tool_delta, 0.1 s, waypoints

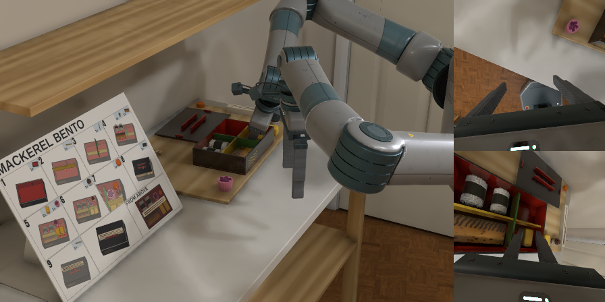R 72 828 1797, -17 78 60, 33 -53 78, 35. L 143 755 1411, 0 100 0, -7 0 100, 128. Base. Camera 880, 0 44 90, 100 0 0

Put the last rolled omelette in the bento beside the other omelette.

R500505498487500495500 L500500500500500500500 B500500500
